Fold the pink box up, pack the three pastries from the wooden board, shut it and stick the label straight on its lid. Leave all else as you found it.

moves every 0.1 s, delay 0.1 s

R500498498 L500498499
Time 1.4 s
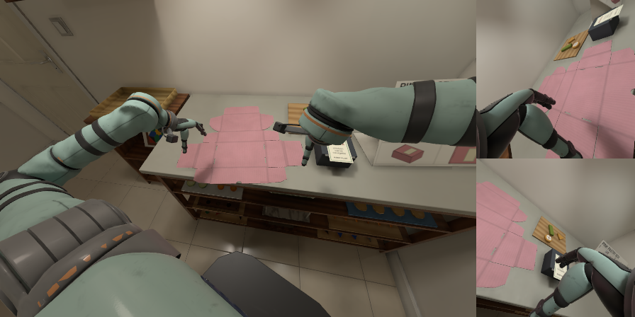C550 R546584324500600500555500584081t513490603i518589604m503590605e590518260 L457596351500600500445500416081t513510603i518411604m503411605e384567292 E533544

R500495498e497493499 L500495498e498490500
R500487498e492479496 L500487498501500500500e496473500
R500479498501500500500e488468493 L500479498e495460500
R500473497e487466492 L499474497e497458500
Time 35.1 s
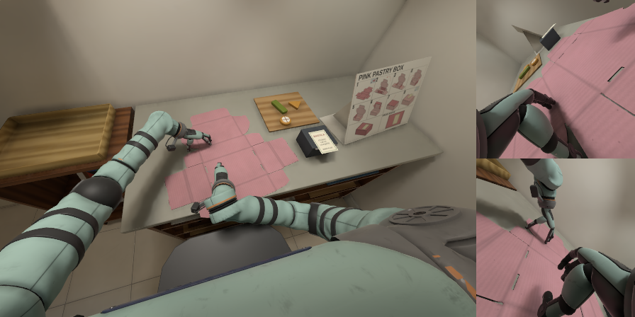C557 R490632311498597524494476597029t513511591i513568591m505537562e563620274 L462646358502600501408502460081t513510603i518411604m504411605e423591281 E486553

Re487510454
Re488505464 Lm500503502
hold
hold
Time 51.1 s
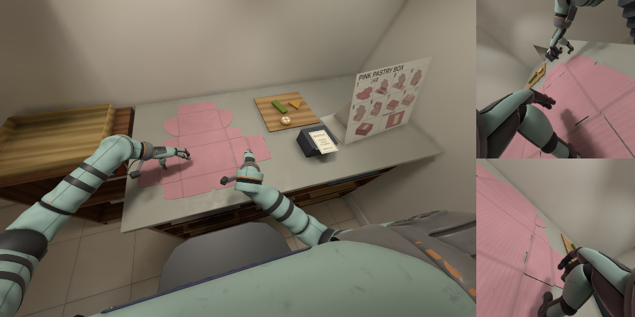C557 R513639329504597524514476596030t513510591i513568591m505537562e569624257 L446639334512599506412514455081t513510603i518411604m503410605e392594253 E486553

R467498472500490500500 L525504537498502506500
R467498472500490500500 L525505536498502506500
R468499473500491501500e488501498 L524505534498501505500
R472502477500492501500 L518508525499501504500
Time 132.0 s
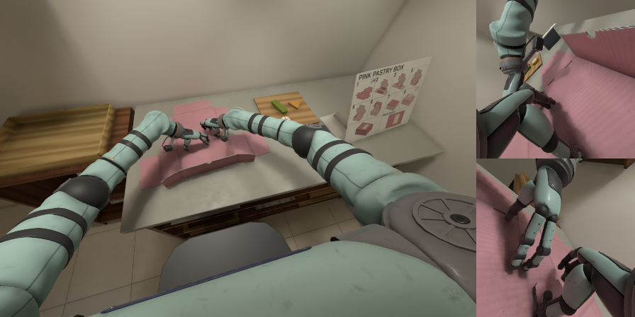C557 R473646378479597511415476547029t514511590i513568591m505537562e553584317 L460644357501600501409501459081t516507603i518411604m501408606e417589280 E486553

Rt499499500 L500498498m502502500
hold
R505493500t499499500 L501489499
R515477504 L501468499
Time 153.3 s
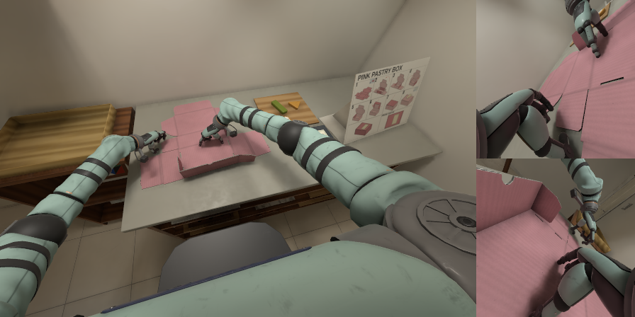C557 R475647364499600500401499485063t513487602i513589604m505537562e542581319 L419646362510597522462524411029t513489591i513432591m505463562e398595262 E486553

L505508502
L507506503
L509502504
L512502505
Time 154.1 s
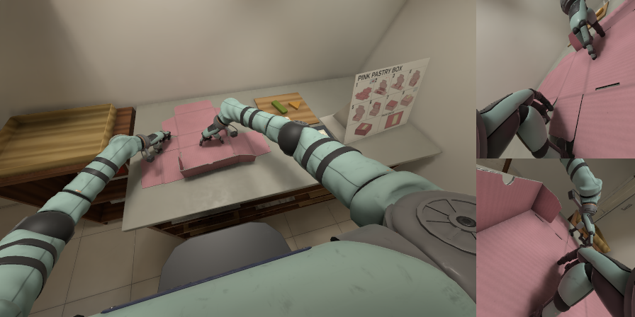C557 R475647365499600500401499485063t512486602i512588604m505537562e543581319 L424648363509597522461524411032t507492591i513432591m505463562e401596264 E486553

L507496504t510497500
Rt498509501 L507491504t511496499
L508486505t512495498
L510483505t513494497
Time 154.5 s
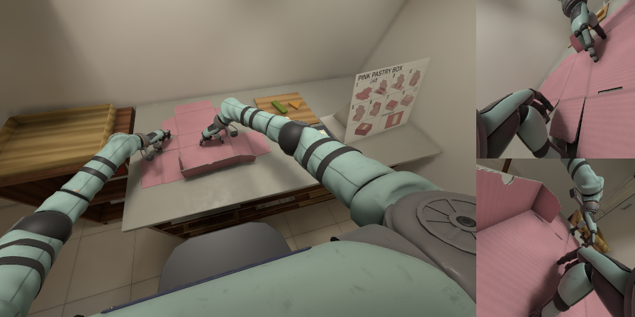C557 R476647364499600500401499485063t513486602i513588604m505537562e544581319 L425646363509597522461524411032t507492592i513432591m505463562e400595264 E486553

Rt497509502 L513482506t514494497
Rt497510502 L516484507t514495497
L517487507
Rt497511503 L514495506t512498498
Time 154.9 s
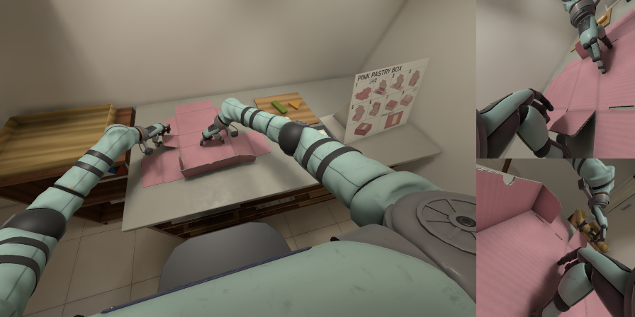C557 R476647365498600500401498485064t512486601i512587604m505537562e543581319 L427638364509597522461524411028t510488590i513432591m505463562e398593265 E486553

Lt511500499
Rt498511503i504486504 Lt509503499
Lt508505500
Ri504487503 Lt507507501
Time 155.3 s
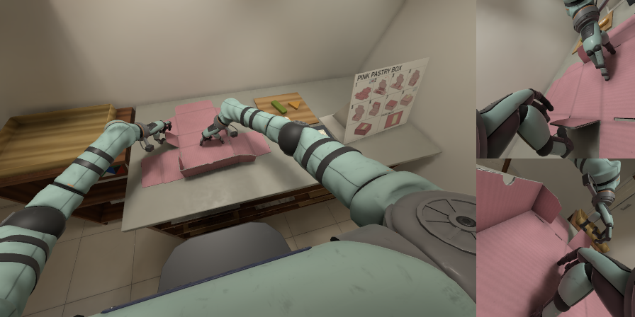C557 R475647365498600500401498485064t512486602i512587604m505537562e543581319 L429634365510597522461524411023t516483588i513432591m505463562e398592266 E486553

Ri504487503 Lt506508501
Lt506509501
Ri504487503 Lt506509501
Lt506508500
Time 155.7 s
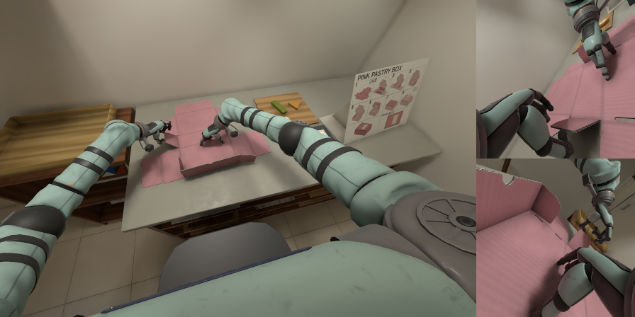C557 R475647365498600500401498486063t513486602i512587604m505537562e543581319 L428634365510597522461524411026t514486590i513432591m505463562e398591266 E486553

Rt497510502 Lt507507500
Ri504487503 L506507501501499500500
Rt497509501 Lt510504499
Lt511502499
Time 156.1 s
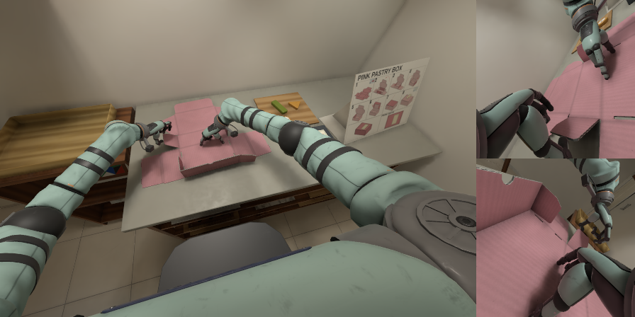C557 R475647365498600500401498486063t513486602i513587604m505537562e543581319 L429635365509597522460524411032t510493591i513432591m505463562e398592266 E486553

Rt496508501 L505506502
Rt495509501 Lt512500498
hold
Lt513500498
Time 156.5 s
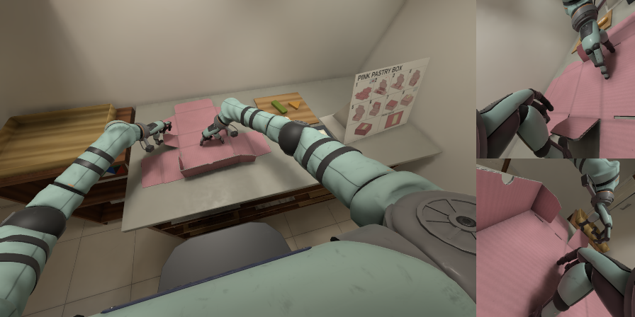C557 R475647365498600500401498486063t513486601i513587604m505537562e543581319 L429635365509597522460524411031t510492591i513432591m505463562e398592266 E486553

Rt496510502 Lt513500498
hold
hold
Rt496511502
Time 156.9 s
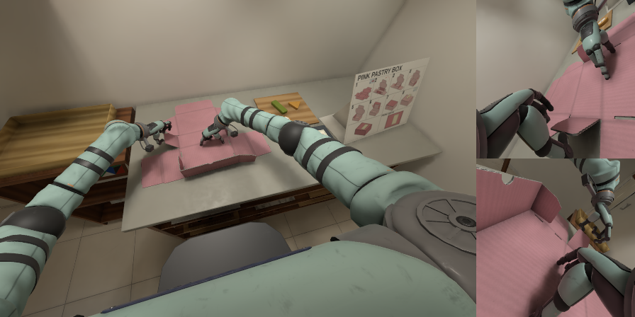C557 R475647365498600500401498486064t513486601i513587604m505537562e543581319 L428635365509597522460524411028t513489590i513432591m505463562e398592266 E486553

hold
Lt510504499
hold
Rt495512503 Lt510505499
hold
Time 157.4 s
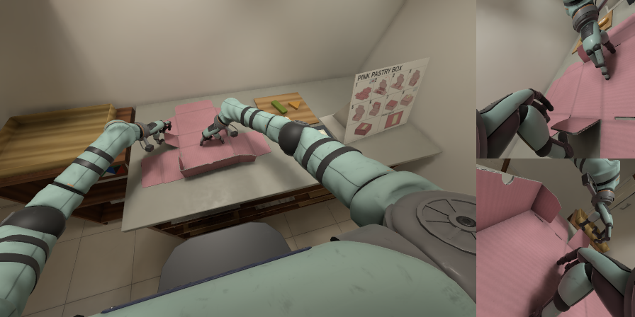C557 R475647365498600500401498486063t513486601i513587604m505537562e543581319 L428634365509597522461524411028t513488590i513432591m505463562e398591266 E486553

Lt509505499
hold
hold
Lt509504499
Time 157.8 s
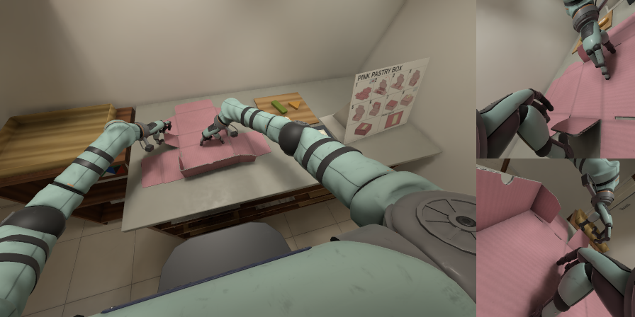C557 R475647365498600500401498486064t513486602i513587604m505537562e543581319 L428635365509597522461524411029t513490591i513432591m505463562e398591266 E486553

hold
Rt495511502i503487503
Lt509503499
hold
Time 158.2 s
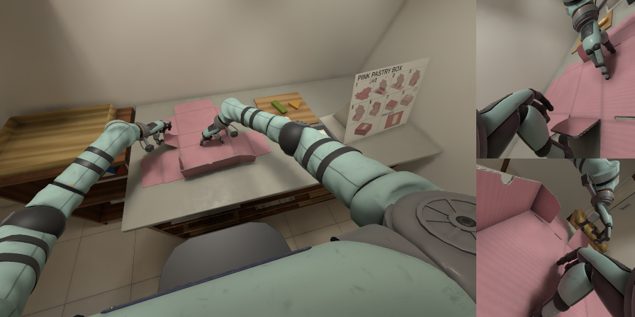C557 R475647365498600500401498486063t512486602i513587604m505537562e543581319 L428635365509597522460524411030t512491591i513432591m505463562e398591266 E486553

Rt495509501
Lt509502499
hold
hold
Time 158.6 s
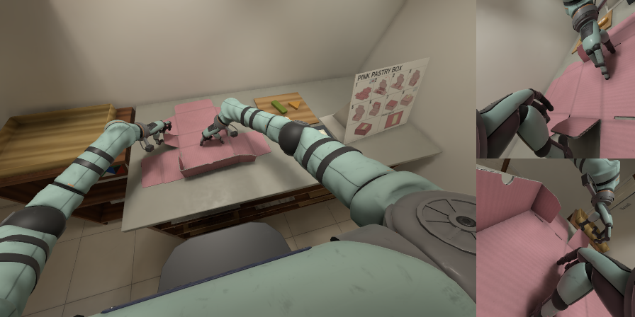C557 R475647365498600500401498486063t513487602i513587604m505537562e543581319 L428635365509597522460524411030t511491591i513432591m505463562e398592266 E486553

hold
Lt510501499
Rt494508501
Rt495508501
hold
Rt496508501
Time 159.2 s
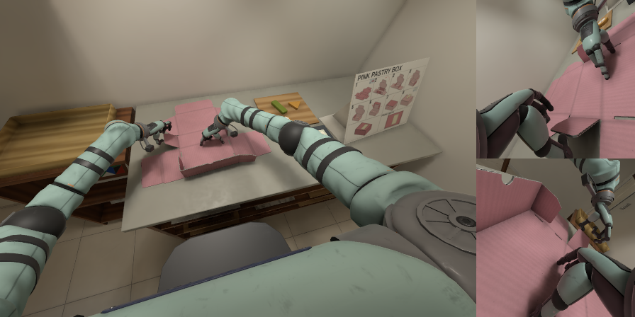C557 R475647365498600500401498486063t512487602i513587604m505537562e543581319 L429635365509597522461524411029t512489591i513432591m505463562e398592266 E486553

Rt497508501
Rt498508501
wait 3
Rt497509501 L503508501
L493514499500500499500
L482520497
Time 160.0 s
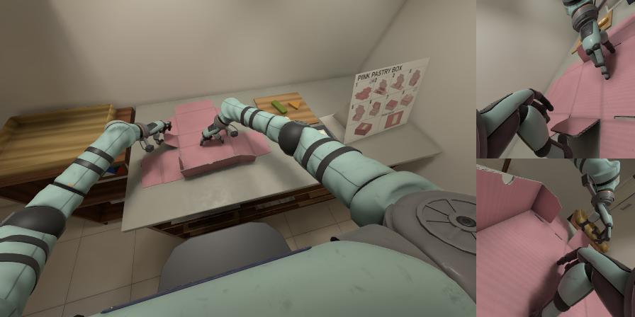C557 R475647365498600500401498486063t513486601i513587604m505537562e543581319 L428635365509597522461524411029t512489591i513432591m505463562e398592266 E486553

Rt497510502 L482525496
L487527497501500500500t504502499
Rt498511502 L494521499t501501499
L500514501t496500500
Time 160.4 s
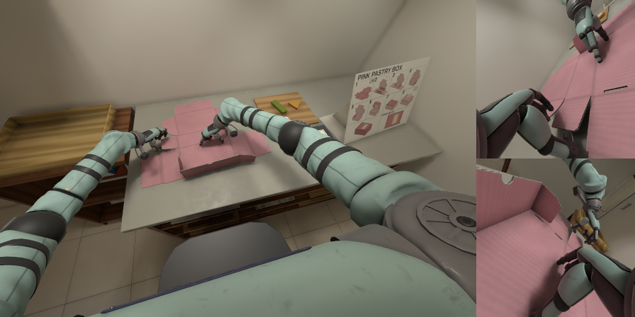C557 R475647364498600500401498486063t513487601i513588604m505537562e542581318 L421643363510597522460524412030t520491591i513432591m505463562e398594263 E486553

Rt498512503 L505507503t493499500
L508502504
L509502504t495499500
L509501504
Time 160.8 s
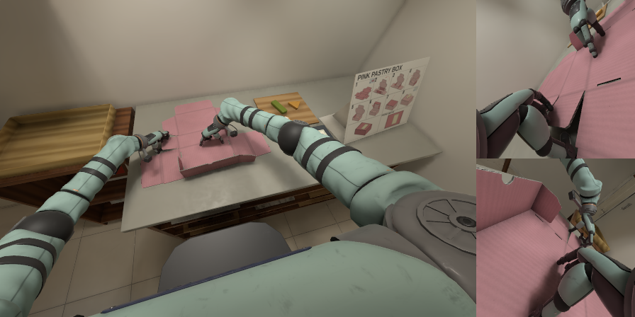C557 R475647364499600500401499486063t513487602i513588604m505537562e542581319 L422648363510597522460524412030t514490591i513432591m505463562e400595264 E486553

Rt497511501 L509500504
Rt497510501 L508497504
Rt497509501 L507489504
Rt497508500 L508482504t501500500
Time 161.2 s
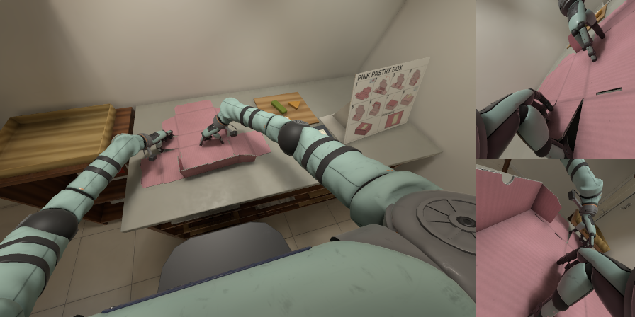C557 R475647364499600500401499486062t513488602i513588604m505537562e542581319 L426648364510597522460524412029t512490591i513432591m505463562e401595265 E486553

Rt497507500i502486503 L513478506
L519476508
L526480509
Rt497509502 L530488510
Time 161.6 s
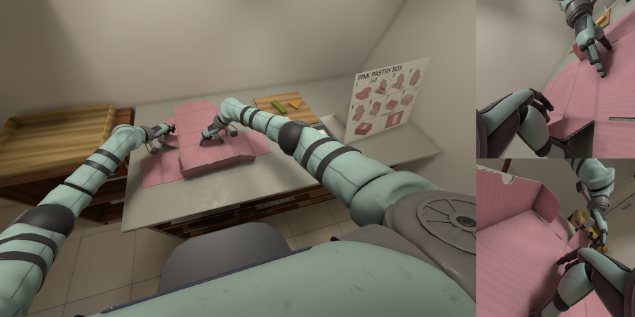C557 R475647364498600500401498485063t513487601i513588604m505537562e542581318 L432638366510597523460524412030t512490591i513432591m505463562e401593267 E486553

L530497511t501500499
Rt497510502 L529505511
Rt497511502 L526512509
L522517508
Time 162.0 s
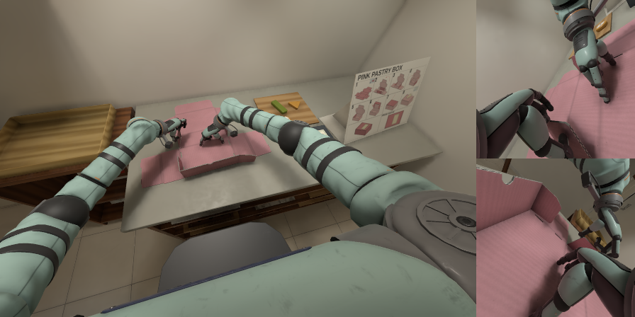C557 R475647364498600500401498485063t513486601i513587604m505537562e542581318 L445636370510597522460524412029t513490591i513432591m505463562e408593272 E486553

Rt498512503 L517521506
L512522505
Ri502486503 L506514503
L502505501
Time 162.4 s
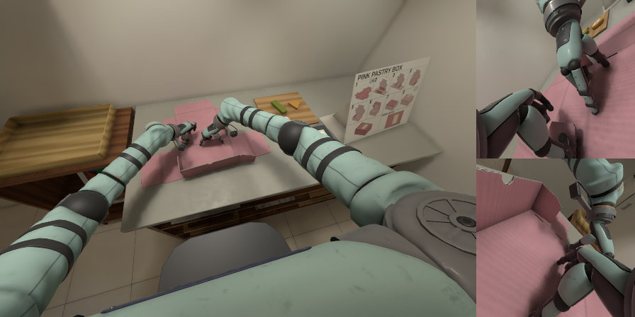C557 R475647364499600500401499485062t513487602i513588604m505537562e542581318 L453645373510597522460524412029t513489590i513432591m505463562e416596276 E486553

Rt497510501
Rt497509501
Rt497508500 Lt501501500
Rt497508500
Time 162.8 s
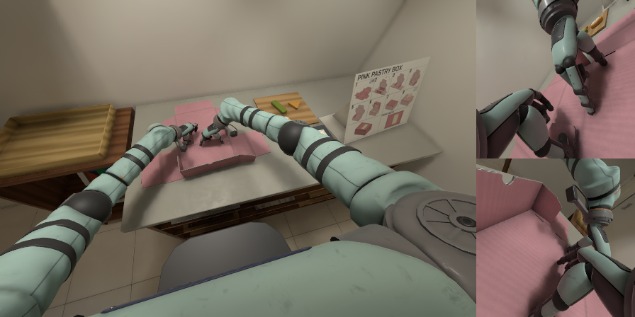C557 R475647364499600500401499485062t513488602i513588604m505537562e542581319 L453646373510597522460524412029t512489590i513432591m505463562e416596276 E486553

Rt497507500
Rt497508501
Rt497509502
Lt502501500
Rt498510502 Lt502502500
Rt498511503
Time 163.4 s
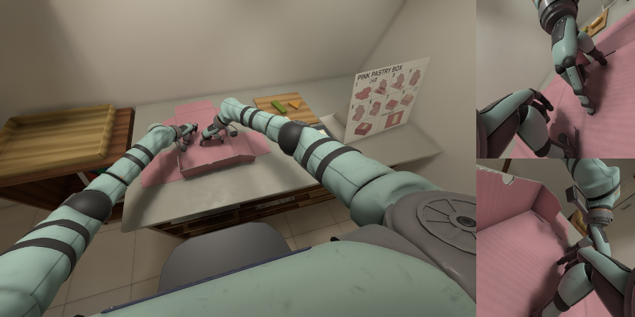C557 R475647364498600500401498485063t513486601i513587604m505537562e542581318 L453646373510597522460524412029t513489590i513432591m505463562e416596276 E486553

Rt498512503 L496495500
L487480498
Rt498510501 L478469495
Rt497509501 L470470491t499500500
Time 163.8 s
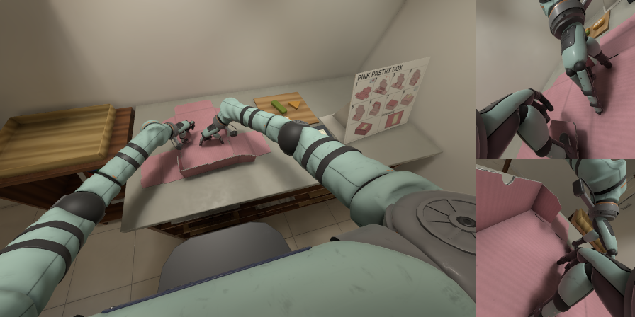C557 R475647364499600500401499485062t513488602i513588604m505537562e542581318 L449640372509597523460524412030t514491591i513432591m505463562e413595275 E486553

R502511497 L467472489t499499500
R502502498t497508500 L470471490499501499500t499499500
R503494496 L475475488499505500500
R505490491500500500500 L477485480500511500500
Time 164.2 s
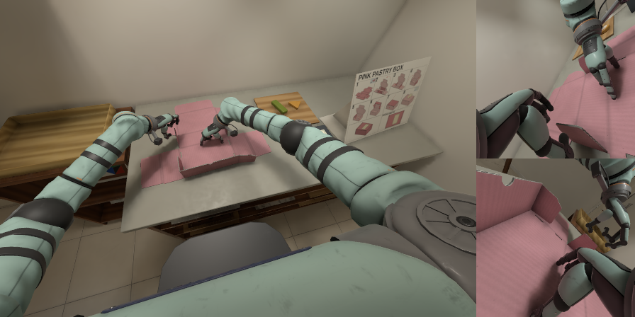C557 R475646364499600500401499485059t512490602i513586605m505537562e544581318 L438629367510597522460524412030t513490591i513432591m505463562e401591269 E486553

R507492488t501498501 L478494472500516500500
R506501489t502495501i498509498 L478499469500518500500
R503510493i498513497 L477501470499518499500
R501515497i498512497 L477502471499518499500
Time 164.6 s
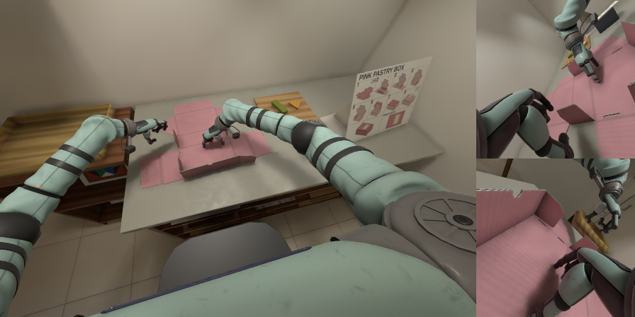C557 R477646359499600500401499485055t512491603i514580606m505537562e552581318 L427625355514597519439524424029t513490591i513432591m505463562e391587260 E486553

R501516499i499507498 L478502472500518500500
R501516499t501500500i499507498 L477503473500518500500
Rt502502501i501504499 L477505475499518499500
Ri501504499 L478506476498518499500
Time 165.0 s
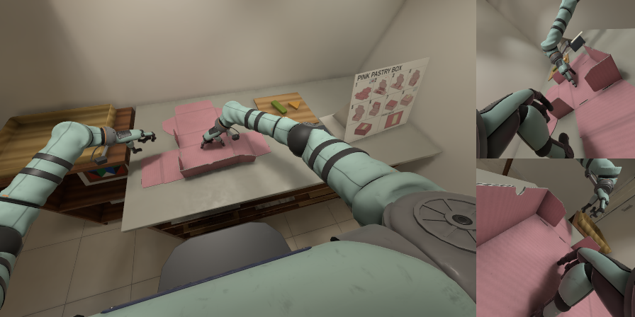C557 R477647361499600500401499485062t511488602i512588604m505537562e549583319 L416626344519597515421524443029t513490591i513432591m505463562e386587255 E486553

Rt503503501 L481508478499516500500
L486514484499512500500
Rt502504501 L490521490499507500500
L494528495499504500500
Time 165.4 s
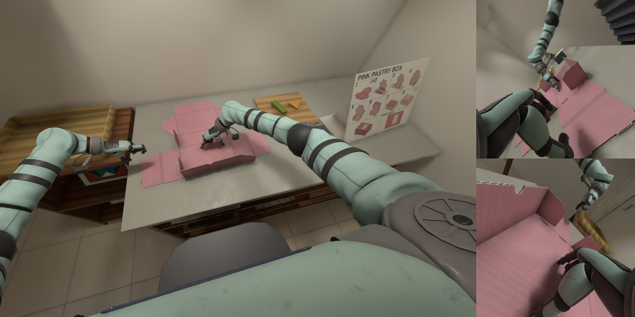C557 R477647361499600500401499485063t512487602i513589604m505537562e549583319 L409632334522597510411525461029t513490591i513432591m505463562e385586253 E486553

Rt503505502i501502499 L498532499
L499529501
L500522501
Rt503506502 L500511501
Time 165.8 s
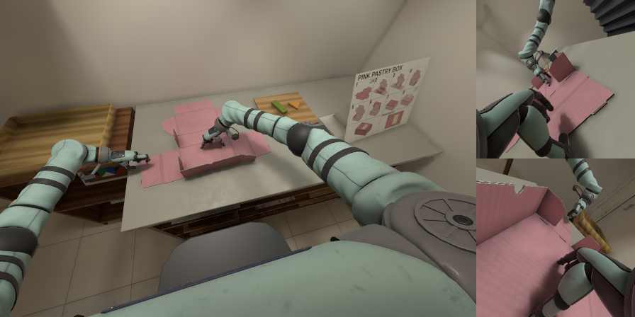C557 R477647361500600500401500485063t513487603i513589604m505537562e549582319 L407645333523597509411525463029t513490591i513432591m505463562e390591255 E486553

hold
Rt503507502 L501499501500500501500
hold
Rt503508502
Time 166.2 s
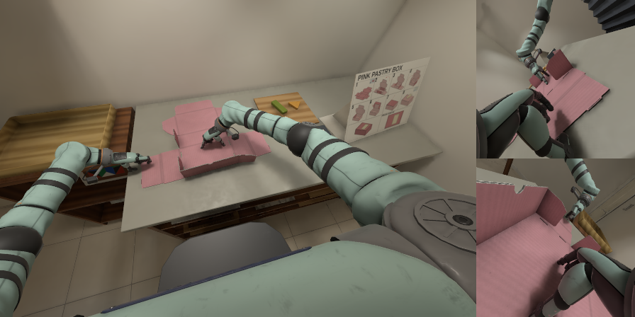C557 R477647361500600500401500485063t513487602i513589604m505537562e549582319 L408646333522597509410524463029t513490591i513432591m505463562e391592255 E486553

hold
Rt503509502
R503514498499501501500 L501499501
Rt503508501
Rt503506501
hold
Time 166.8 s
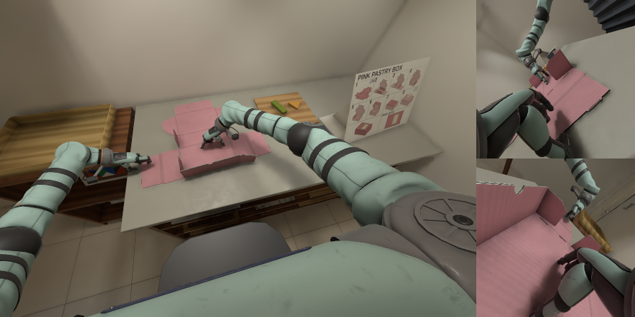C557 R477647361500600500401500486062t512488603i513590604m505537562e549582319 L408646333522597509410524463029t513490591i513432591m505463562e390592255 E486553

Ri500501500
hold
Rt504506501
hold
Ri500499500
hold
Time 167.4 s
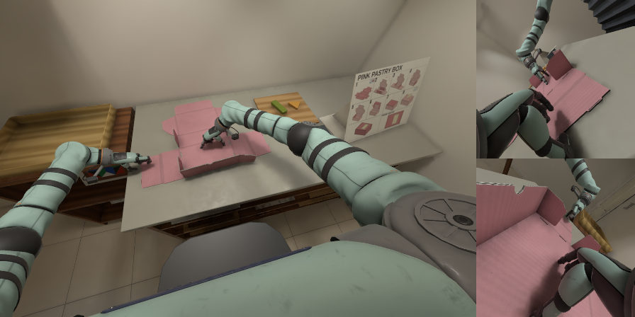C557 R477647361501600500401501486063t512488602i513591603m505537562e549582319 L408646333522597509410524463029t513490591i513432591m505463562e390592255 E486553

Ri500498501
hold
Ri500497501
hold
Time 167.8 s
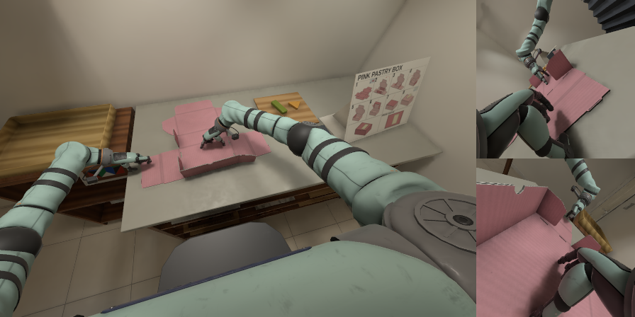C557 R477647361500600500401500486063t512488602i513591603m505537562e549582319 L408646333522597509410524463029t513490591i513432591m505463562e390592255 E486553

Ri500497501
Ri500496501
Rt505507501
hold
Rt505507502i500495502
hold
Ri500493502
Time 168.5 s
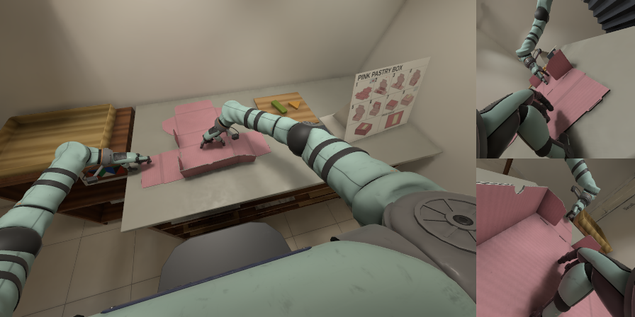C557 R477647361500600500401500485064t512488602i513591603m505537562e549582319 L408646333522597509410524463029t513490591i513432591m505463562e390592255 E486553

Ri500492502
Rt505508502i500492502
Ri500490502
Ri500489503
Ri500487503
Ri500485504
Ri500484504
Ri501484504
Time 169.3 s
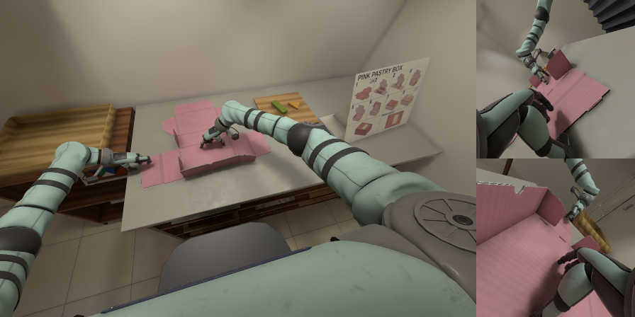C557 R477647360499600500401499485064t512487602i513590603m505537562e549582319 L408646333522597509410524463029t513490591i513432591m505463562e390592255 E486553

R503514499
hold
Rt505509502
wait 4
Ri500485503
hold
hold
hold
Rt505510502
hold
hold
hold
Rt505510503
Ri499484504
hold
hold
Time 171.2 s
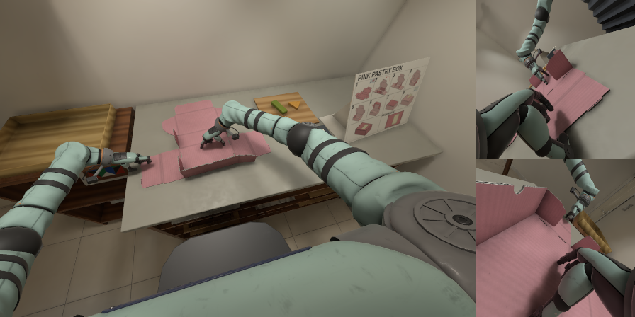C557 R477647360499600500401499485064t512486601i513588604m505537562e549583319 L408646333522597509410524463029t513490591i513432591m505463562e391592255 E486553

Ri500485503
hold
Rt505511502
hold
Rt505510502i500485503
hold
hold
Rt505508501
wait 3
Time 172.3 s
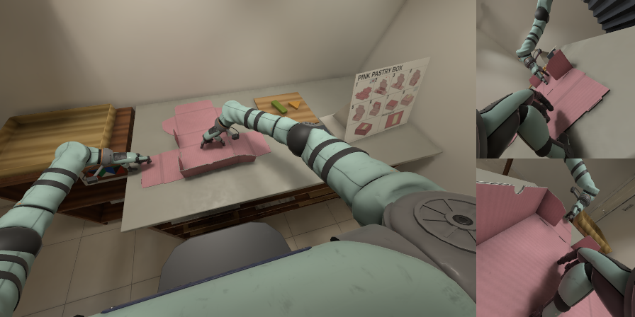C557 R477647361499600500401499485064t513487601i513589604m505537562e549582319 L408646333522597509410524463029t513490591i513432591m505463562e391592255 E486553

Rt504509502
hold
hold
Rt504510502
hold
hold
Rt504511503
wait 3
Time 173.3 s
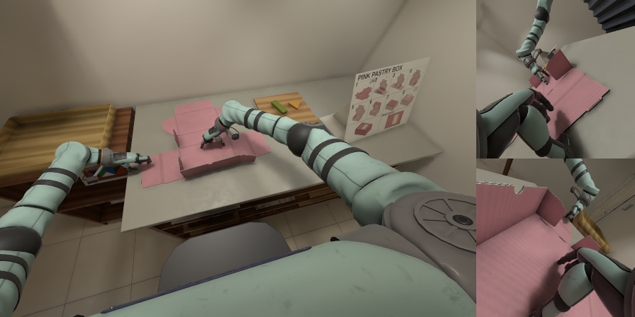C557 R477647361499600500401499485063t512487602i513589604m505537562e549582319 L408646333522597509410524463029t513490591i513432591m505463562e391592255 E486553

hold
Rt504509501
Rt504507501
Rt504506500
Rt506506500
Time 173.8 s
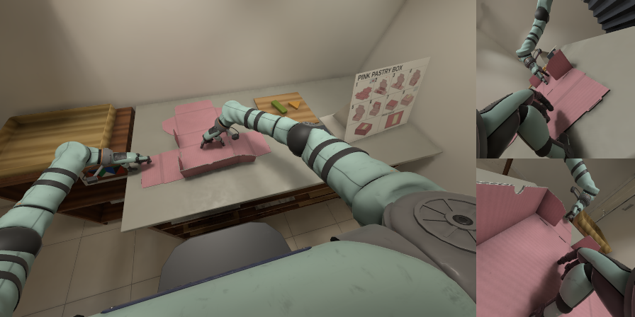C557 R477647361499600500401499485063t512488602i513589604m505537562e549582319 L408646333522597509410524463029t513490591i513432591m505463562e390592255 E486553

hold
Rt505507501
Rt506508502
Rt505509502
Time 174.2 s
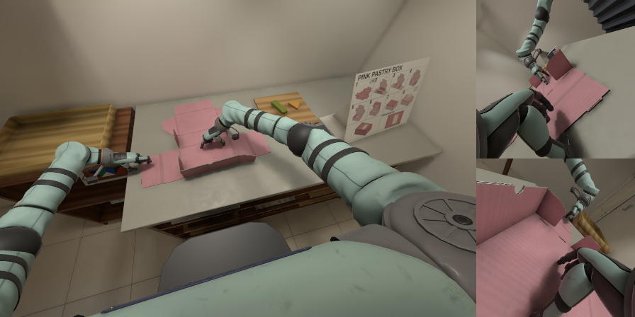C557 R477647361499600500401499485063t513487601i513589604m505537562e549583319 L408646333522597509410524463029t513490591i513432591m505463562e390592255 E486553

hold
Rt504510503
hold
Rt504511503
Rt504509501
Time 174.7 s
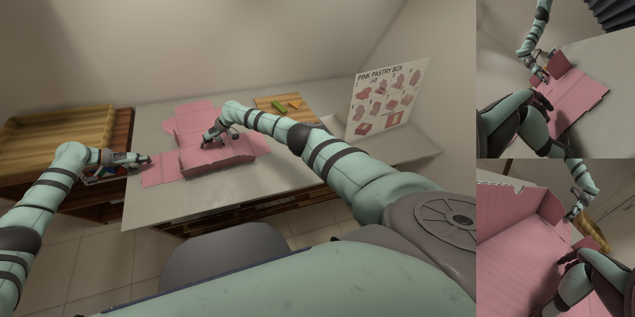C557 R477647361499600500401499485063t513488602i513589604m505537562e549582319 L408646333522597509410524463029t513490591i513432591m505463562e391592255 E486553

Rt504508501
hold
Rt504507501
hold
Ri501485503
hold
Rt504508501
Rt504509502
hold
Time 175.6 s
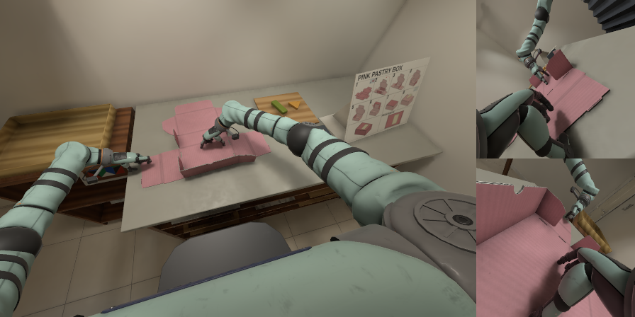C557 R477647361499600500401499485063t513487601i513589603m505537562e549582319 L408646333522597509410524463029t513490591i513432591m505463562e391592255 E486553

hold
Rt504510502
hold
Rt504511503
hold
Ri500485503
hold
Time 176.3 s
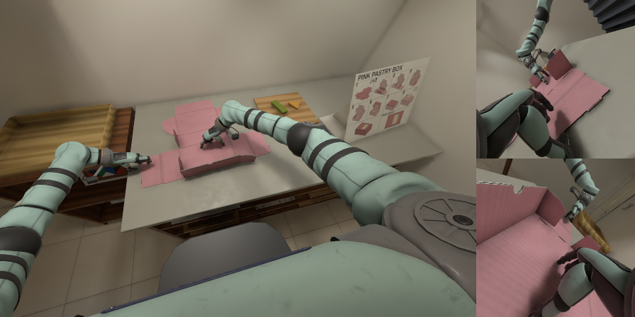C557 R477647361499600500401499485063t513488602i513589603m505537562e549582319 L408646333522597509410524463029t513490591i513432591m505463562e391592255 E486553

L501501501
Rt504508501 L502505501
Rt504507501 L504507502500499500500
Rt504506500 L506504503
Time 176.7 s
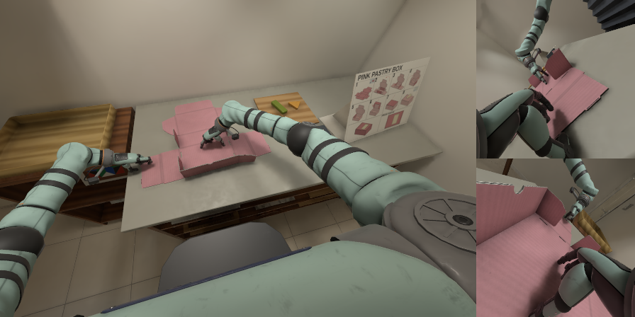C557 R477647361499600500401499485062t513488602i513589603m505537562e549582319 L408648333522597509410524463029t513490591i513432591m505463562e391592255 E486553

Rt506505500 L509501504
Rt505506501 L513501505
Rt504506501 L513501505
Rt505507502 L510501504
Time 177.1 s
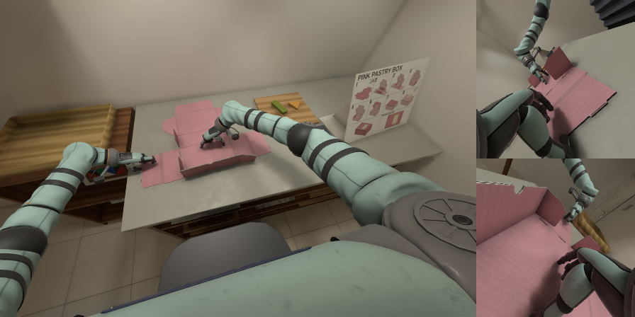C557 R477647361499600500401499485063t512487601i513589603m505537562e549583319 L411648334521597510411524462031t513491591i513432591m505463562e392593256 E486553

L508501503t500497499
Rt505509502 L507498503t500496499
L507494503t500495499
Rt504510502 L507488503t501494498
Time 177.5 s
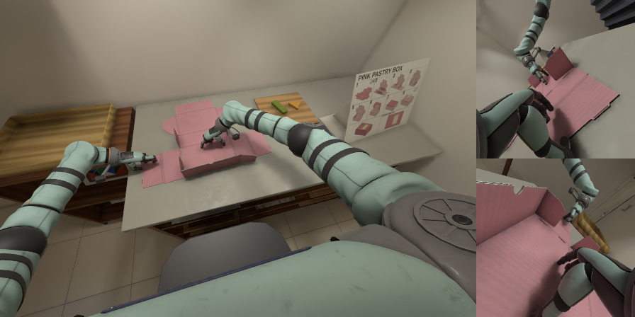C557 R477647361498600500401498485064t513486601i513588604m505537562e550583319 L413647334521597509411523462033t512494592i513432591m505463562e393593256 E486553

L508483503t501493497
Rt504511502 L511481504t500492497
Rt504511503 L514481505t500492497
L517483506t500492496e496493502
